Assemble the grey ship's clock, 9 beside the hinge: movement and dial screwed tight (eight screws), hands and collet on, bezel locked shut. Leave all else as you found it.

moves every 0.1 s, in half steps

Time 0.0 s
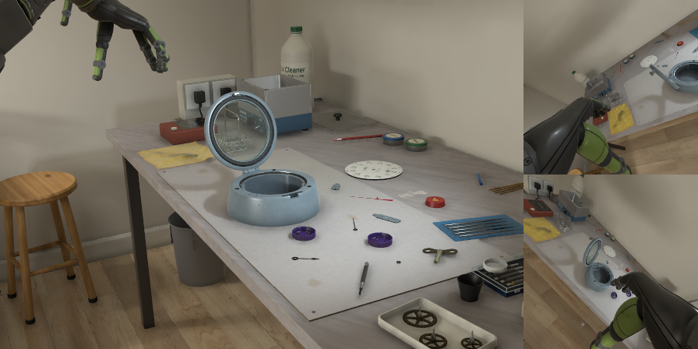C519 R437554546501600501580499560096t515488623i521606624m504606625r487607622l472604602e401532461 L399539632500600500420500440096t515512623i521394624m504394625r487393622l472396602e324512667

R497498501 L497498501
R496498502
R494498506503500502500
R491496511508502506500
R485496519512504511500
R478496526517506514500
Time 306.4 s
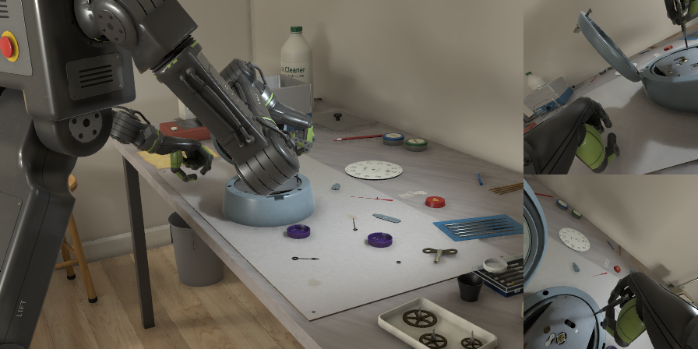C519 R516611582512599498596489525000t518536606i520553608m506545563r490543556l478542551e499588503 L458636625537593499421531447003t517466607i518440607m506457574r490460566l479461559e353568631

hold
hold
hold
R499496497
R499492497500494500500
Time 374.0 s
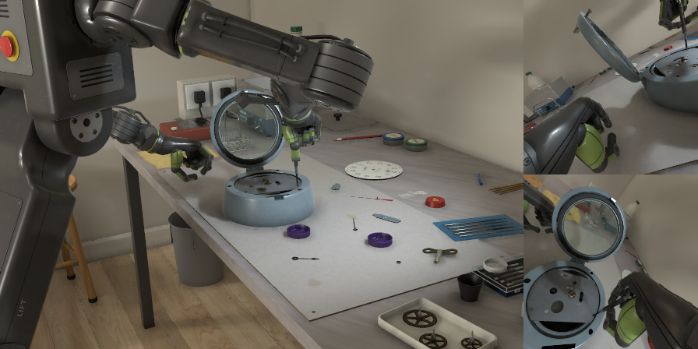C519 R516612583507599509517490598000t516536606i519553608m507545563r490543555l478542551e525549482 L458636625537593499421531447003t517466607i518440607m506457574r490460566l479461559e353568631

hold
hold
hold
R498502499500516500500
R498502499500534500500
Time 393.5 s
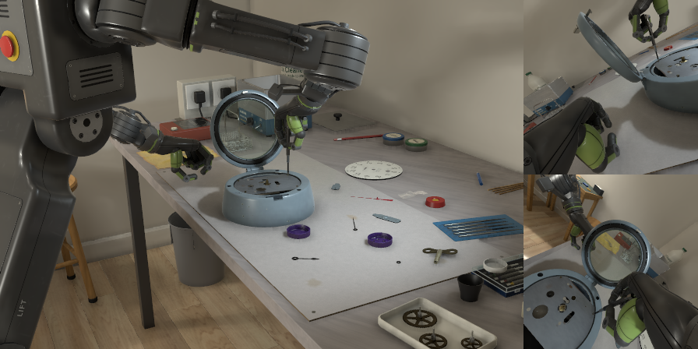C519 R511612600496600509457491590000t518537606i519554608m507545562r490543556l478542550e528546504 L458636625537593499421531447003t517466607i518440607m506457574r490460566l479461559e353568631

R499502497502554501500
R498502496500552500500e498510477
R495502497500556500500e488544475
R497502498501560498500e477568480
R499502497499562497500e472572488
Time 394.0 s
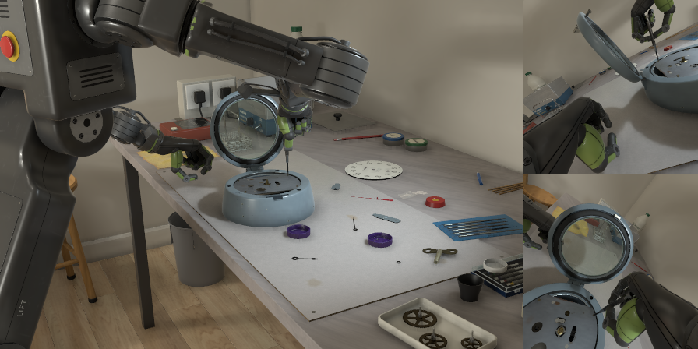C519 R511612600501599510507490599000t517537606i519554608m507545562r490543556l478542550e526552498 L458636624537593499421531447003t517466607i518440607m506457574r490460566l479461559e353568631

R501502496498574499500
R499502497499588497500
R499502497499596497500
R499502497501598498500
R499502497499598497500e453550582
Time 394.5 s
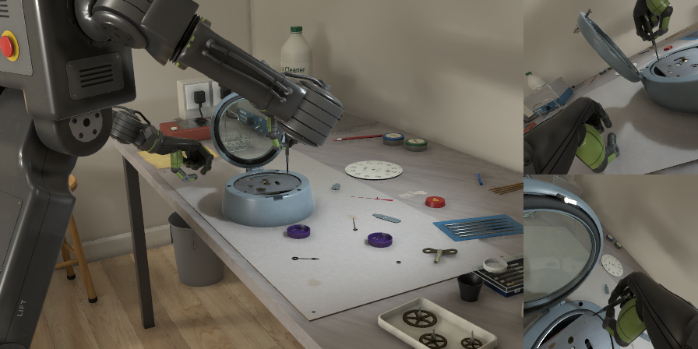C519 R512612599507599507578490562000t517537606i519554608m507545562r490543556l478542550e517569506 L458636625537593499421531447003t517466607i518440607m506457574r490460566l479461559e353568631

R498502496498594499500e457532589
R495502497499562497500t502511495i502487491
hold
R501502496498504499500
hold
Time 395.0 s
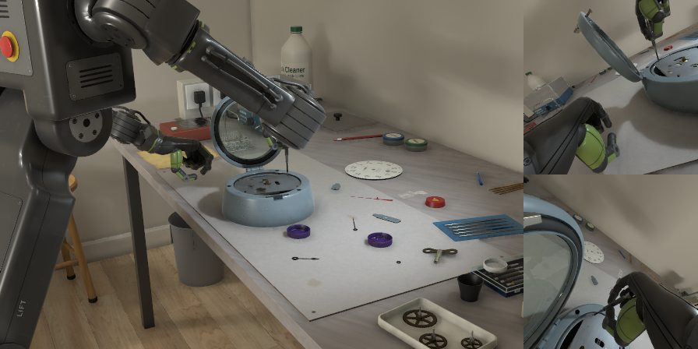C519 R511612599510599503595489530000t518536606i520554608m507545562r490543556l478542550e511573518 L458636625537593499421531447003t517466607i518440607m506457574r490460566l479461559e353568631

hold
R500496500497500501500
R502492501494496501500
R502492501497460501500t502510496i501489492
R502496501499420502500t501506498i500492495e546462432
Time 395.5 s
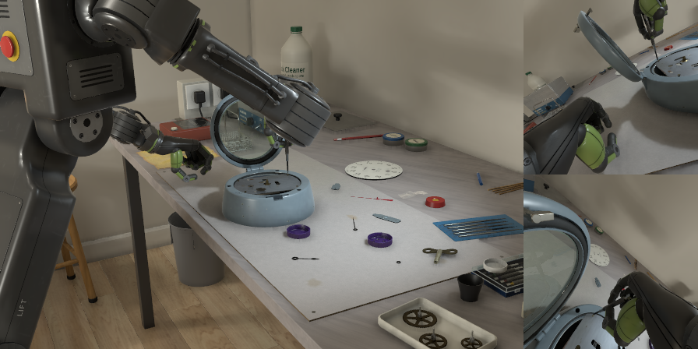C519 R512611600509600503587491549000t518536606i519554608m507545562r490543556l478542550e513572516 L458636625537593499421531447003t517466607i518440607m506457574r490460566l479461559e353568631

R499496497500398500500t502507497i501491494
R499496497502394501500t501509496
R498498499502398501500t501510495i502490493
R499496502502406501500t501512494i502488492e536432464
R499496502502416501500i502488491
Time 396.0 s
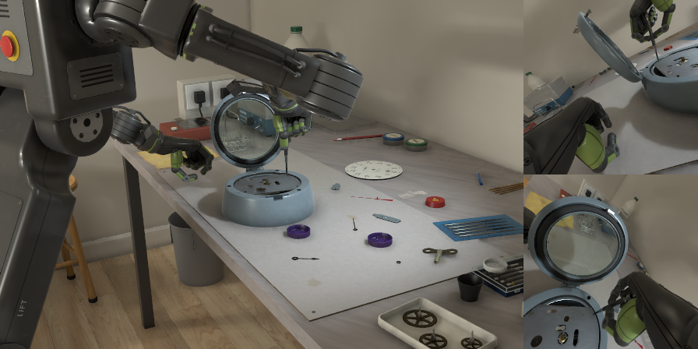C519 R511611600504600507513492599000t518536606i519554608m507545562r490543556l478542550e524557499 L458636625537593499421531447003t517466607i518440607m506457574r490460566l479461559e353568631

R502494501502428501500
R500496500502436501500t502512494
R500494500502440501500
R500496500502440501500
R498496499500436500500
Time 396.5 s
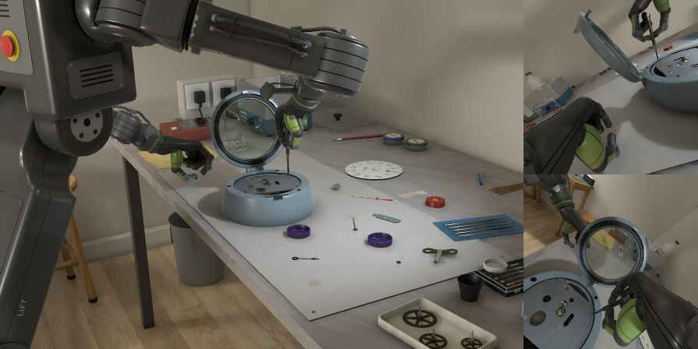C519 R512611600498600508456492589000t518536606i519554608m507545562r490543556l478542550e527549502 L458636625537593499421531447003t517466607i518440607m506457574r490460566l479461559e353568631

R496496499500434500500e494506542
R494498498502422501500
R496496499502406501500
R494498498500396500500
R496496499500392500500e459490626
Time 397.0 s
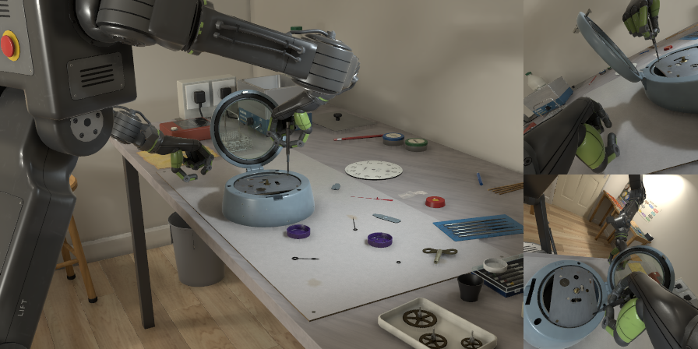C519 R511611600492600505404491527000t518536606i519554608m507545562r490543556l478542550e523551521 L458636625537593499421531447003t517466607i518440607m506457574r490460566l479461559e353568631

R497496498500392500500
R495496497500394500500
R496494495498426499500
R498492496499468497500
Ri502488492
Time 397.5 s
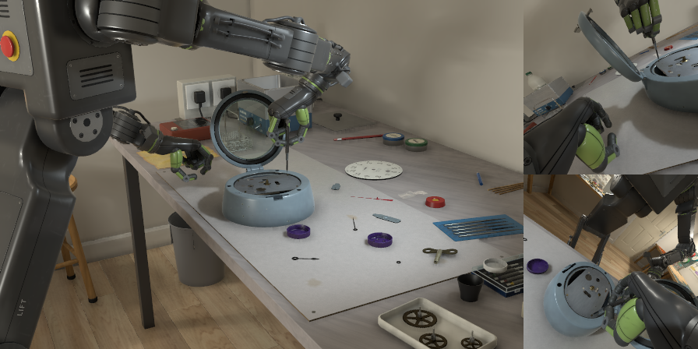C519 R510610600491600499407491464000t518536606i519554608m507545562r490543556l478542550e511548545 L458636625537593499421531447003t517466607i518440607m506457574r490460566l479461559e353568631

Rt501508497i502492494
R501498496498500499500t501505498i501494496
hold
Ri498494495
hold
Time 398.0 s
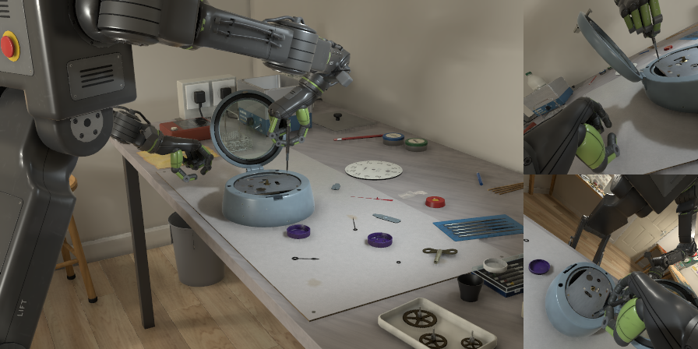C519 R510610599491600498407491464000t519536607i519554608m507545562r490543556l478542550e511548546 L458636625537593499421531447003t517466607i518440607m506457574r490460566l479461559e353568631

hold
R497500501
R497504505
R497504505
R497500501
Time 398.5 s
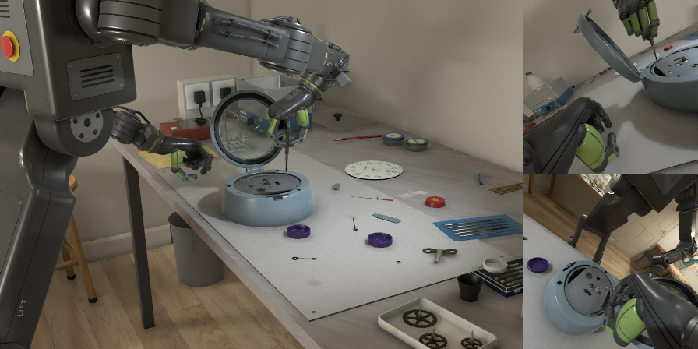C519 R510612601491600498407491464000t519536607i519554608m507545562r490543556l478542550e509548548 L458636625537593499421531447003t517466607i518440607m506457574r490460566l479461559e353568631

hold
hold
hold
hold
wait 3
R498498499
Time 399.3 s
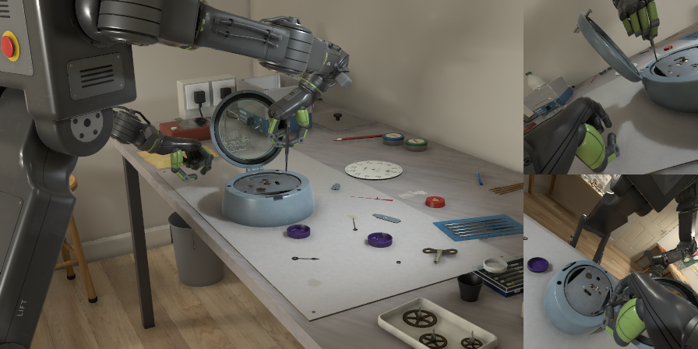C519 R510611601491600498407491465000t519536607i519554608m507545562r490543556l478542550e509548548 L458636625537593499421531447003t517466607i518440607m506457574r490460566l479461559e353568631

hold
R497496498
hold
hold
R503498492
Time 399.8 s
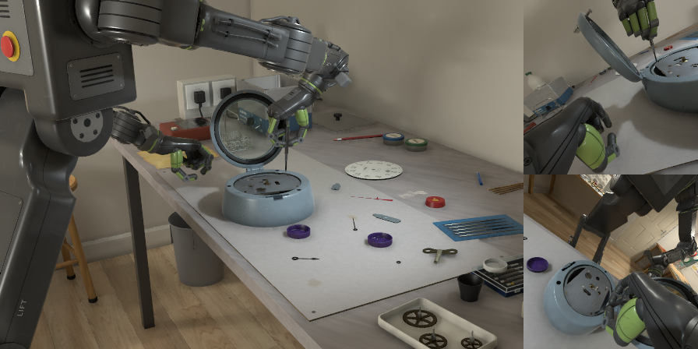C519 R510611601491600498407491464000t519536607i519554608m507545562r490543556l478542550e509548548 L458636625537593499421531447003t517466607i518440607m506457574r490460566l479461559e353568631

R506498487
hold
Rt500506498i501494497
hold
hold
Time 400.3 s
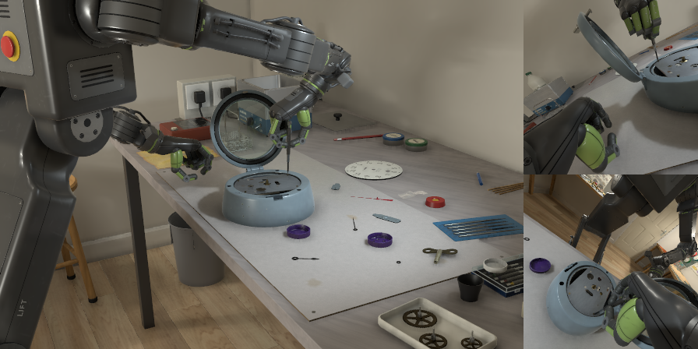C519 R511611600491600498407491465000t518536607i519554608m507545562r490543556l478542550e510548547 L458636625537593499421531447003t517466607i518440607m506457574r490460566l479461559e353568631

hold
hold
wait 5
R499496494
hold
hold
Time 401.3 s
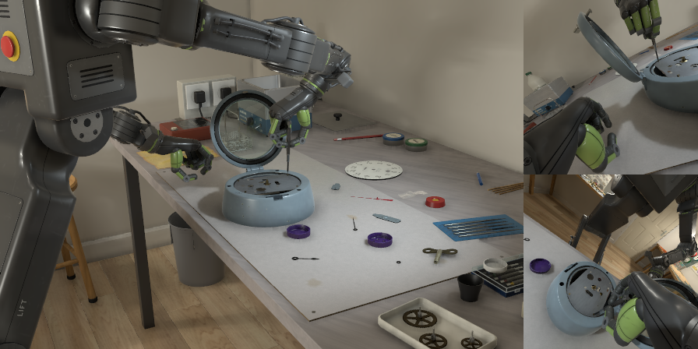C519 R511611599491600499407491464000t518536607i519554608m507545562r490543556l478542550e510548546 L458636625537593499421531447003t517466607i518440607m506457574r490460566l479461559e353568631

hold
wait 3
R499500497
R499502497500502500500
R498502496500510500500
R498502496501522498500
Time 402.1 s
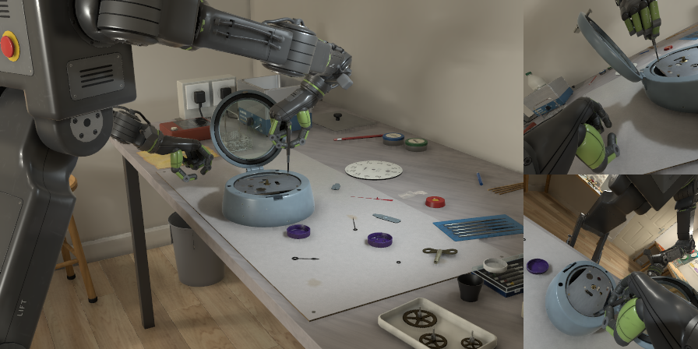C519 R510612600491600499405491469000t518536607i519554608m507545562r490543556l478542550e511548546 L458636625537593499421531447003t517466607i518440607m506457574r490460566l479461559e353568631

R499502494501546498500t500506497i501493496e537508448
R499502494500572500500t500507496i501492495
R501504496502592501500t501508495i502491494e553514391
R501504496502604501500t501510495i502490494
R499502494500606500500t501511495i502489494
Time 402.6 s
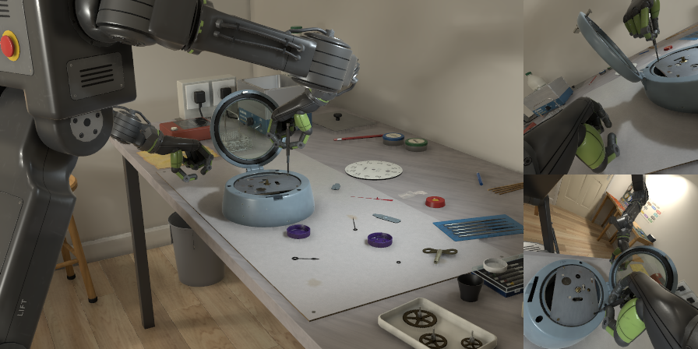C519 R511612599494600505410492544000t518536606i520554608m507545562r490543556l478542550e523551521 L458636625537593499421531447003t517466607i518440607m506457574r490460566l479461559e353568631

R498502496500602500500t501512494i502488492e527494398
R498502499502586501500e520480427
R498502499502570501500
R498502499500560500500i502488492
R497504498500558500500
